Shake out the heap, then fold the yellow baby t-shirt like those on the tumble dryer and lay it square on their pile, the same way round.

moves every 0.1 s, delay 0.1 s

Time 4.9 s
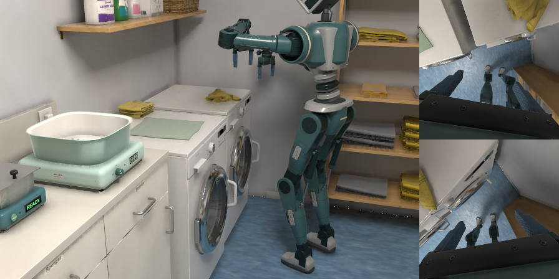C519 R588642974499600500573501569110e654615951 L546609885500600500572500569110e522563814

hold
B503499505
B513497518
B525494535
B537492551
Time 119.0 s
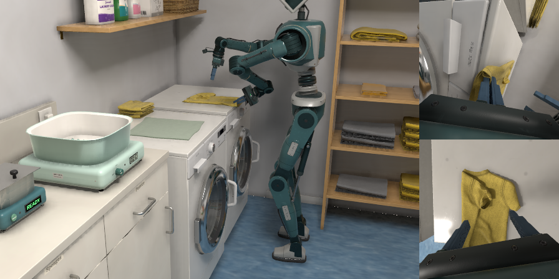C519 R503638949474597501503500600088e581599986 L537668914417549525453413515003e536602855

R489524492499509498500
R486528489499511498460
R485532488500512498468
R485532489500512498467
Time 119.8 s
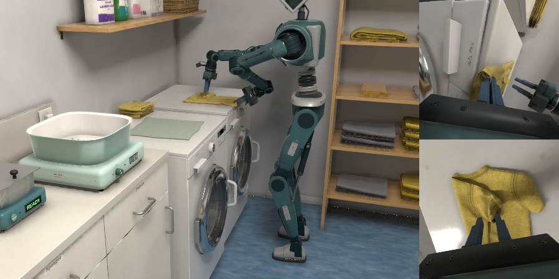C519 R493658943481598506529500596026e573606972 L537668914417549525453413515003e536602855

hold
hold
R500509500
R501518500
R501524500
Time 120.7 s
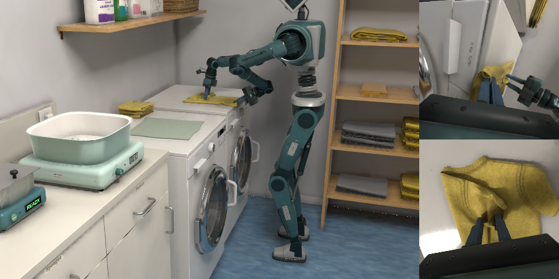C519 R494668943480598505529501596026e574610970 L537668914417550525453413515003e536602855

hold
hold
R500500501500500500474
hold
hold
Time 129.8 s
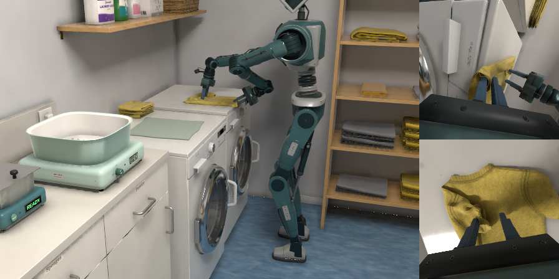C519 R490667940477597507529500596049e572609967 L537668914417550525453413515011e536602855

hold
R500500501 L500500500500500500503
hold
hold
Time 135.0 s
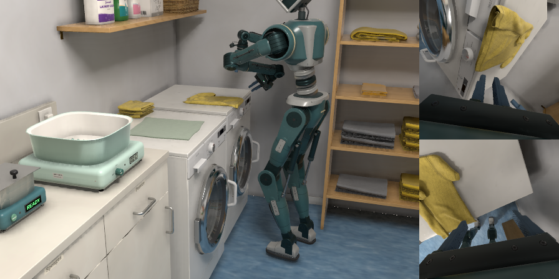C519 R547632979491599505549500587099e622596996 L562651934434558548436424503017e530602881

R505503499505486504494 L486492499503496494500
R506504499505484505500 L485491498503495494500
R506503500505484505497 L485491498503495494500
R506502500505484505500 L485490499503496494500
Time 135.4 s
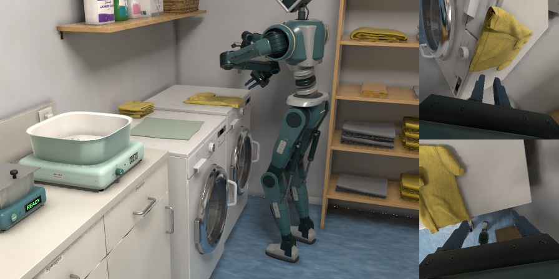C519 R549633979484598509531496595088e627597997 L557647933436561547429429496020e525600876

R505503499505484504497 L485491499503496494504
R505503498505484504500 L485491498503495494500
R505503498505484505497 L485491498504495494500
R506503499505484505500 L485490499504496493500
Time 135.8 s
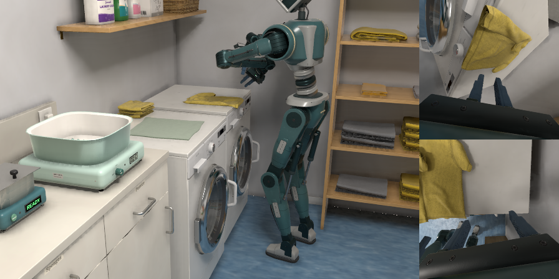C519 R551634978475596512508489599082e633597999 L550644933439565545424436489024e520597870

R506503499505484505497 L484490499503496493500
R506503498505484504500 L485491499503495494500
R506503498506484505497 L485491499503495494504
R506503498506485505500 L485492500503495494500
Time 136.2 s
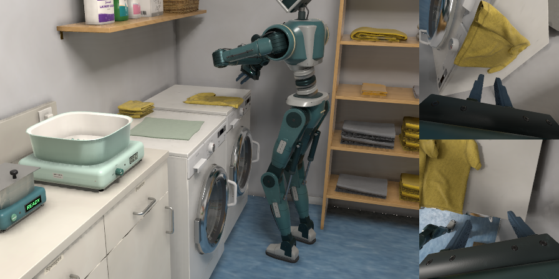C519 R554636978464592513484480597076e642597999 L543639932443569544419446480028e515594862

R505505497507485505496 L484493502503496494500
R504508495508487506500 L485497506503495493500
R503511492510489507496 L485501511502495492500
R503512491511489507500 L485503513502495492500
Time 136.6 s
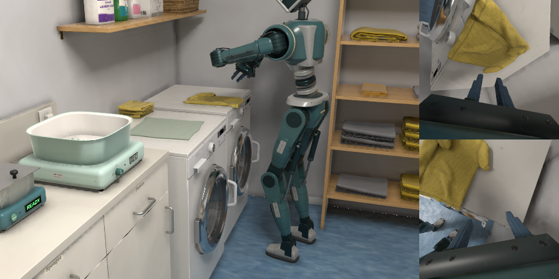C519 R556638976455588515469469590069e648597999 L538638934446572543416454473028e513593858

R503513490511489507496 L484503514502495493503
R503512490511489507500 L485502513502494493500
R503512491511490507496 L485502513503494493500
R503512491512489508500 L485503513503495492500
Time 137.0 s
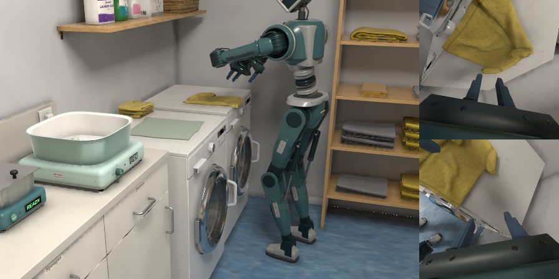C519 R557644972444580521460451578061e652600999 L531639940451577541414464465031e512594856

R502512490512489508496 L485503513502495493500
R502511489511489507500 L485502514502495493500
R503511489511490507496 L486502514502495493500
R503511490511490508500 L485502514503494492500
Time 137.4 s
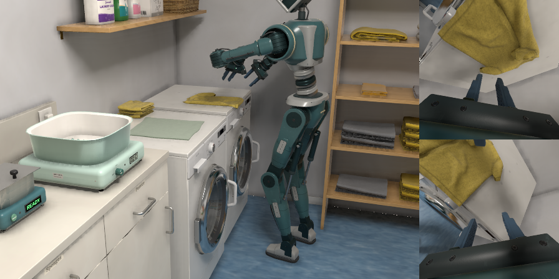C519 R558649968432570524455435561053e657603998 L525640945456581540413474457031e513594856

R503512490511489508496e510506495 L485503514503494492503
R500514489512490507500e505509495 L484505517502494493500
R498518486513491508497e500516491 L484510521502494493503
R494523482513493508500 L483517527502493493500
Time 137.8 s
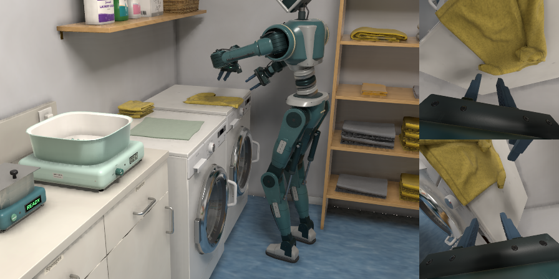C519 R559654963422558525455421541045e660606996 L518642952462584539415485449034e514595858

R491526480513494509496 L482522531502491493500
R489528479514495509500 L482524534502491492500
R490528479514495509500 L482523533502491493500
R491523482511495508500 L486520527501493494503
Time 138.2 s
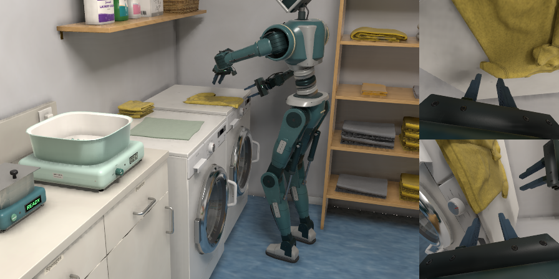C519 R555666955414543527462410521041e657618989 L511651965467587537421496439034e519598868

R494517486508496505500 L490514520501495496500
R497508493504498503500 L494507510
hold
R500500500
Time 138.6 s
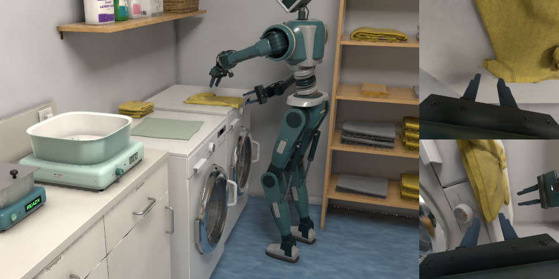C519 R553672950410534527468406510041e654625983 L507656972469588535425500434037e525599877

hold
L500500501
R499502501 L499503502
R498504501 L499506504
R497506501 L498510506
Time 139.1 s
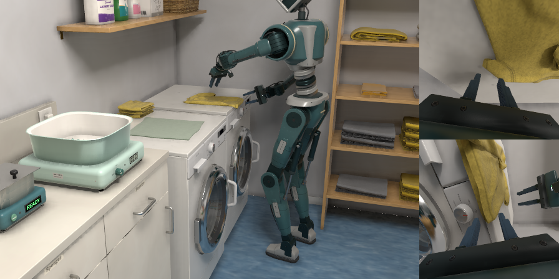C519 R553672950410534527467406510041e654625983 L507656972469588536425500434037e526599877

R495507501501500499500 L496512507500499500500
R492505503 L495514507
R488501503 L496514507
R490500503 L497512506
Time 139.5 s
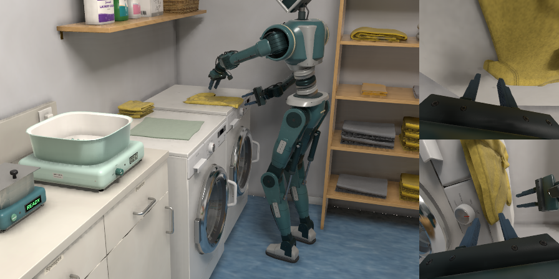C519 R551674950410534527467406509041e653626982 L506661975469588535425500433037e529601881

R492500502 L498508504
R496500502 L499504502
hold
R500500500
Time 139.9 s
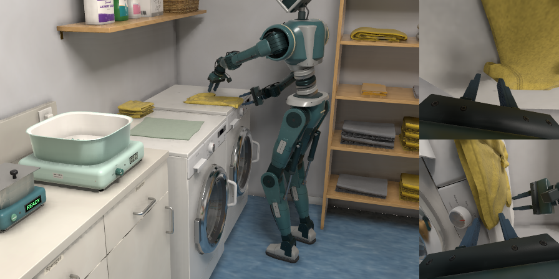C519 R548674951410535527467406509041e651626982 L505665977469588535425500434037e532601884

hold
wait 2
R500495500499500501497e498497503 L500504500
R500491500499500501490 L501508499500501500500
R500489500 L501510498
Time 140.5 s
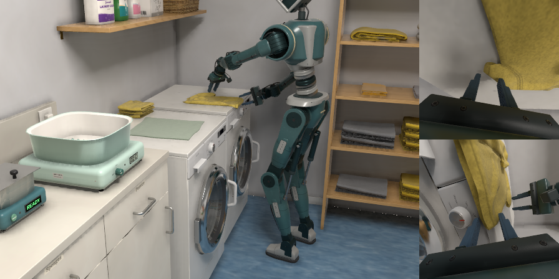C519 R548673951410534527467406510034e650626983 L505666977469588535425500434037e533602884

R500491499500500500488 L501510498
R501495500 L501508498
R502499500500500500486 L501507499
R502502500 L500504499500500500497
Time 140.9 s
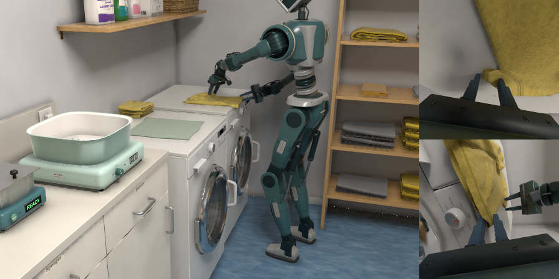C519 R548670951410534527467406510019e650625983 L506669976469588535425500434037e533603884

R502504499500500500495 L501503499500500500496
R502505499
L500502500500500500503
R500502500
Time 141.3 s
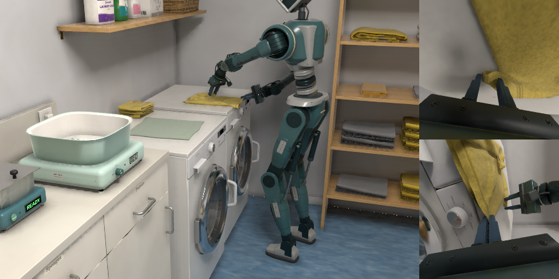C519 R549671951410534527467406510003e651625983 L506670976469588536425500434033e533604883

R500501500 L500501500
hold
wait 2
L499502500
L499502500500500500490
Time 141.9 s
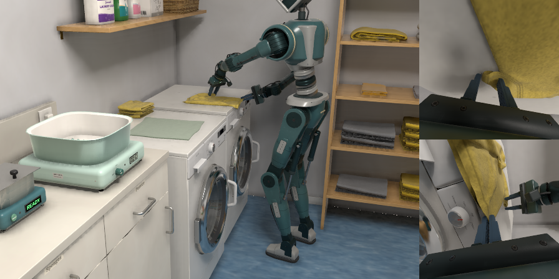C519 R549672951410534527467406510003e651625983 L506670976469588536425500434036e533604883

L500502500500500500490
L500502500500500500490
hold
hold
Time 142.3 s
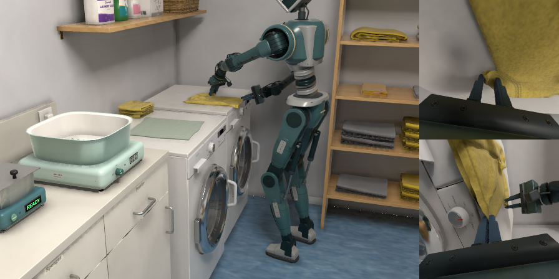C519 R549672951410534527467406510003e651625983 L505670976468588536425499434023e534604884

hold
L500503501500499499490
hold
L501502500500500499497
hold
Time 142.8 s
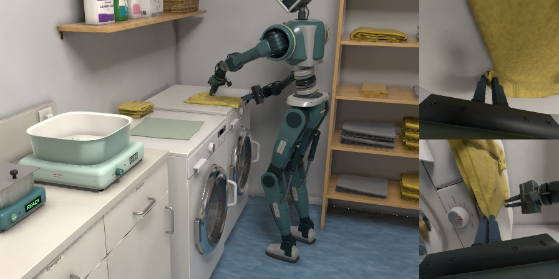C519 R549672951410534527467406510003e651625983 L505670976468588535425499434012e534604884

L500503500
hold
L500503500500500500494
L500503500500500500494
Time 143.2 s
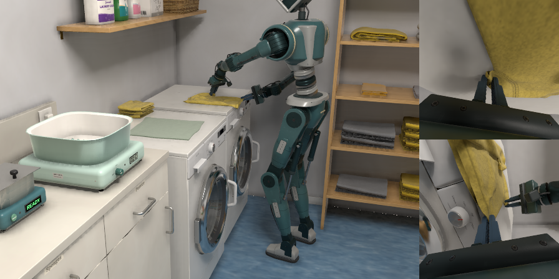C519 R549672951410534527467406510003e651625983 L505670976468588535425500434008e534604884

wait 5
L501502500
hold
L500503500
hold
hold
hold
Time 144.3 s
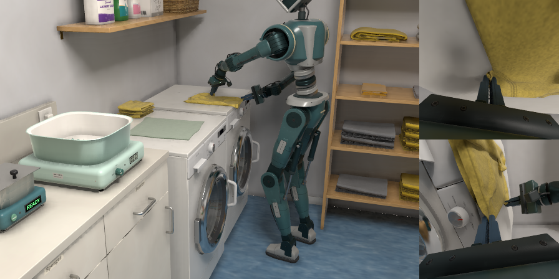C519 R549672951410534527467406510003e651625983 L505670976468588536425499434004e534604884

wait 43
R500499500503499499500 L500501499500499499500
R500498500507498497500 L500499499500498499500
R500497500512496496500 L500496499501496499500
R499497499515494495500 L500493499501495499500
R499496499517494494500 L499492498501495499500
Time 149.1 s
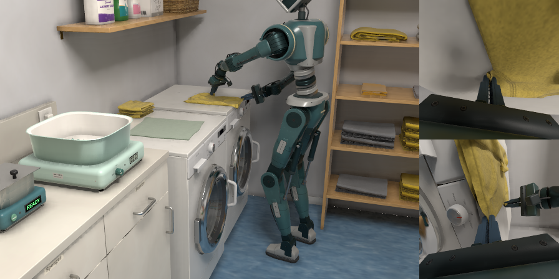C519 R549671951410534527464407500003e650625983 L506670976468588535427500432004e533604883

R499496499517494494500 L499492497502495499500
R500496498516493495500 L499492496502495499500
R500496497516493495500e491494505 L499492496502495499500
R499496497516494494500 L499492495501495499500
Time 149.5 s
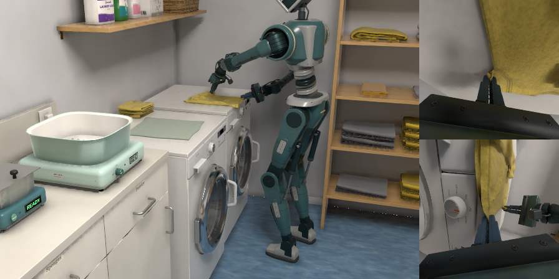C519 R548669950410535527458413475003e648623985 L505666974467588535432503427004e531603881

R498496497517494494500 L498493494501495499500
R499497497517493494500 L498493493501495499500
R499497496516493495500 L498493493502495499500
R499496495516493495500 L498494492502495499500
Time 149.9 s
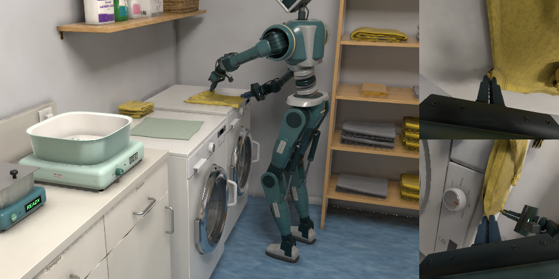C519 R548668949411536527455426451003e644621986 L505663972466588534438505422004e529603879

R498497494516493495500 L498495491501495499500
R498497495516493494500 L497495491501495500500
R499498496516494494500 L497494491501495500500
R499498495517493495500e488495501 L497495490501495499500
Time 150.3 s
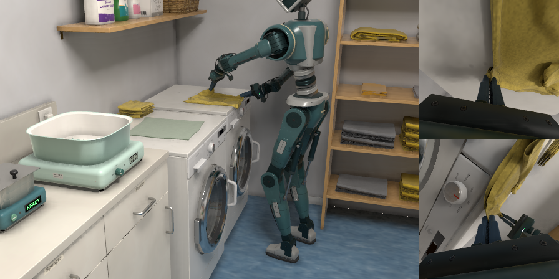C519 R547666947411537527456445429003e640620987 L503660968464587533444508417004e525603874

R498498494517493495500 L498496490501495499500
R498498494516493495500 L497497489502495499500
R499498494516493494500 L497497489502495499500
R498498494516493494500 L497497489501495499500
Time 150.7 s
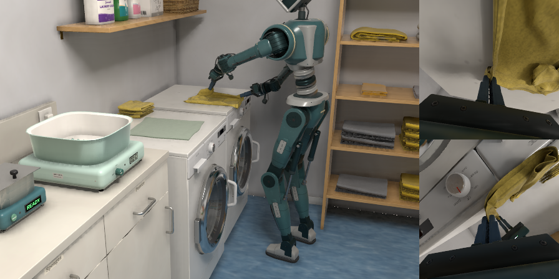C519 R547666945411537527460465415003e636618987 L502659964463587532450510414004e524604871

R498499493516493494500 L497497489501495499500
R498499494516493495500 L496498488501495499500
R498499494516493495500 L497498488501495499500
R498499494516493495500 L497499489501495499500
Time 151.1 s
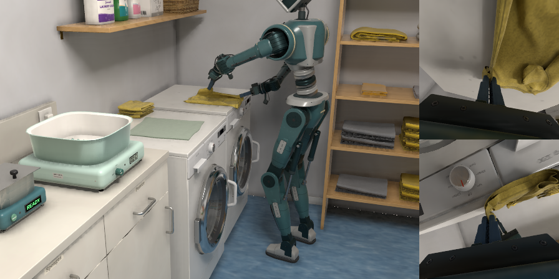C519 R546665942411537527467489406003e632617987 L501657960462587531456513411004e521604867

R498499495517493494500e485495499 L497500490502495499500
R499500494517493494500e485495499 L497501490502495498500
R499500494516493495500e486495499 L497500490501495498500
R499500495516493495500 L497500491501495499500
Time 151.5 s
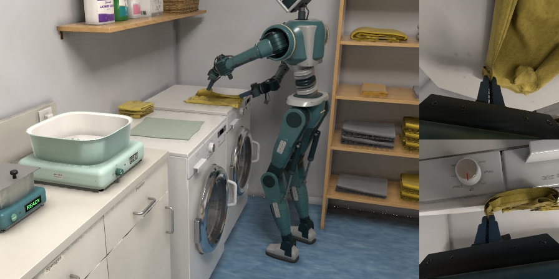C519 R545664940412538527477515404003e626615987 L500657955461587531463516408004e520605862

R498501495516493494500 L497501491501494499500
R498501495516493494500 L498502491501495499500
R498501495516493495500 L498502492501495499500
R499501496516493495500 L497503492501495499500
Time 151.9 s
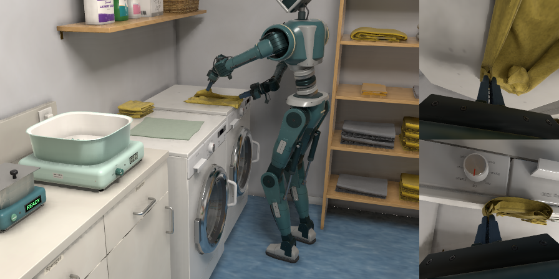C519 R544665938412539527489538408003e621614986 L499657951460587529470518406004e519606860

R499501496516493494500 L497503492501495498500
R499502496516492494500 L498504492502495498500
R498502495516492495500 L498504493502495499500
R499502496516493495500 L498504494501495499500
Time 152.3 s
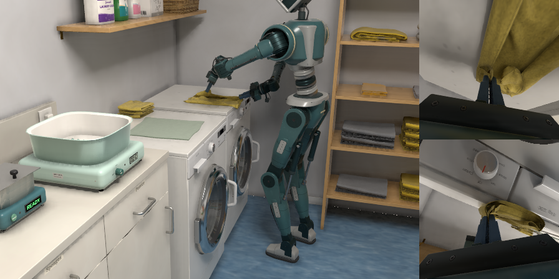C519 R544665936412539527502559419003e616612985 L497659948460588528477520405004e519607857

R499502497516493495500 L498504494501495499500
R499502497516492494500 L498505494501495498500
R499503497516492494500 L498505495501495498500
R499502497516493495500 L498505496501495498500
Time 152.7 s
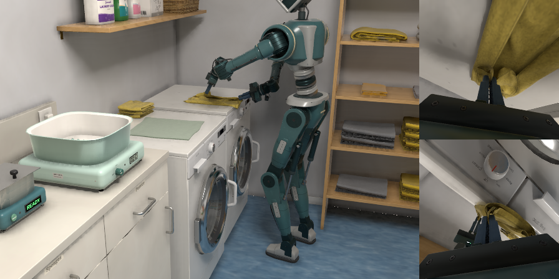C519 R543666934412540527515575436003e612609984 L497661945460588526485522404004e519609855

R500503498516493495500 L499506496501495499500
R500503498516492494500e497500498 L499506496502495499500
R499502498516492494500 L499506497502495498500
R500503499516493495500 L499505498501495498500
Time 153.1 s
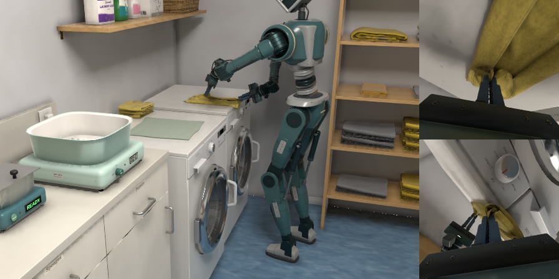C519 R543667933412540526527586457003e608608982 L496663944460588525492524403004e519610854

R499502499516493495500 L499505499501496499500
R500503499513494495500 L500505499501496499500
R500501500509496497500 L500504500
R501501500505497499500 L500502500
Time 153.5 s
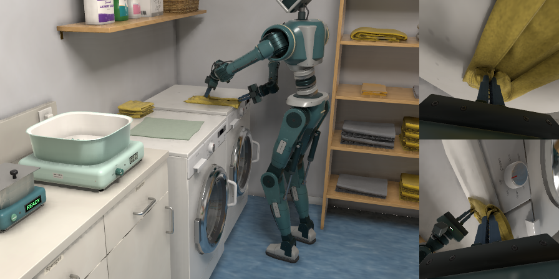C519 R543668933413541527536591480003e605606981 L496665943461589524499526403004e520612854

hold
hold
hold
R500500500500500500506 L500501499500499500505
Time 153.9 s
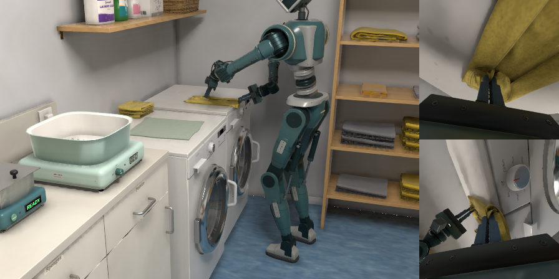C519 R543668933412540526538591485003e604606981 L496666943461589524500526403004e520612854

R500500500500500500511 L500502499500499500514
hold
L500500499500500500509
R501499499
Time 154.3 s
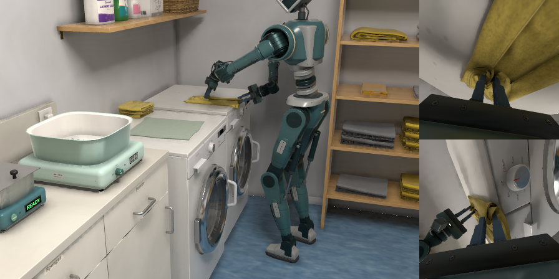C519 R543668933412540526538591485014e604606981 L496666943460589524500526403018e520612854

R503499499 L499499498
R506500498 L500495498
R509500498 L501490497
R513499496 L502485497
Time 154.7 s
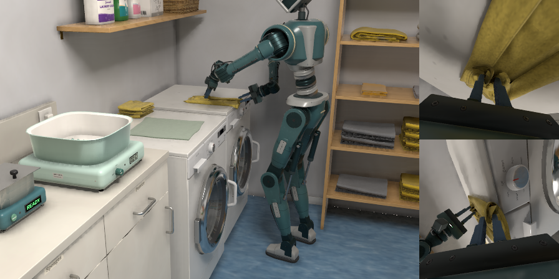C519 R544668932412540526538591485014e604606981 L496665942460589524500526403022e520612853

R515499496 L501482496500500500503
R515498496 L500479496
R513497497500501500500 L500477495
R511496496 L500479496
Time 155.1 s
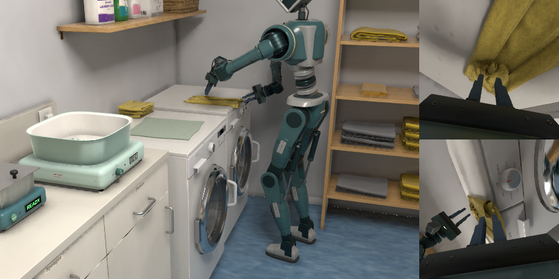C519 R550667931412540526538591485014e606607981 L496658941460589524500526403025e518610852

R509496497 L499484496
L499491498
hold
hold
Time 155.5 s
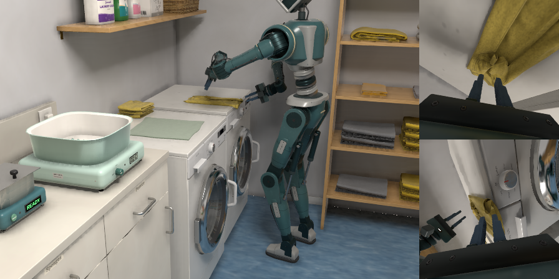C519 R554666930413540527538591485014e607608981 L496651939461589524500526403025e516607850

L500500500
R500500500499500500500
R500497502496501500500 L500499501501499499500
R500494504492502500503 L499499502503497499500
R500490507488504501500 L499499502504495499500
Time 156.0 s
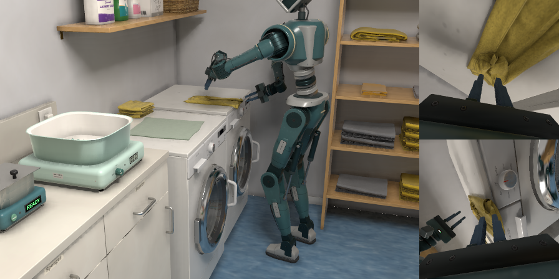C519 R554666930413541526538591483014e607608982 L496651939461589524501527404025e516607850

R499488509484505502500 L499499502505494499500
R499486509482505502500 L499498503506493499500
R499486509481505502500 L499499503506493498500
R498488510482506502500 L499499502506493498500
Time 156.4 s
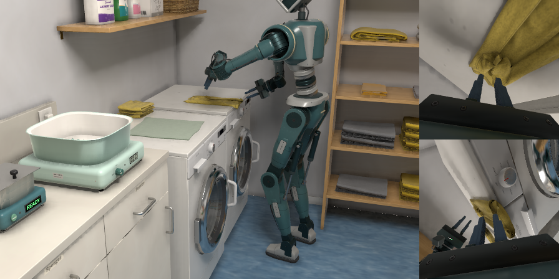C519 R554660934414545522534584458017e615603989 L495650940460587528511534407025e517609850

R497490511482507501500 L498499502506492498500
R497490510482507501500 L498498503506492498500
R497490510482506501500 L499498503506493497500
R496490510483506500500 L499499503505494497500
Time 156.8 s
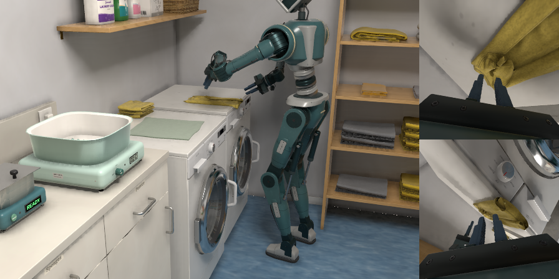C519 R552656938415549517527570434017e623599995 L495650941460586531522542412025e518610849

R495490511483507500503 L499499502505493497500
R495491511482508500500 L498499503506493497500
R496492511482508500500 L499498503506493497500
R495492511483508500500 L499499503506493497500
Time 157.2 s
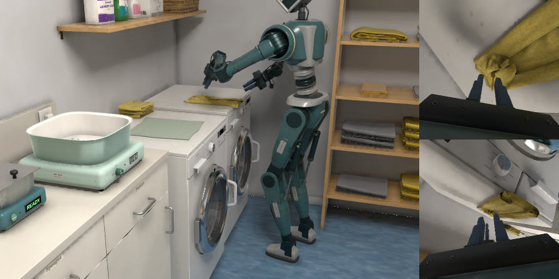C519 R551652942416553513520554418020e628596998 L494649942461586533531546417025e518611849

R495493511483508499500 L499499503506493496500
R494495511483508499500 L499499503505493496500
R494497512483508499500 L499499503505493496500
R494498512483509499500 L499499503506493496500
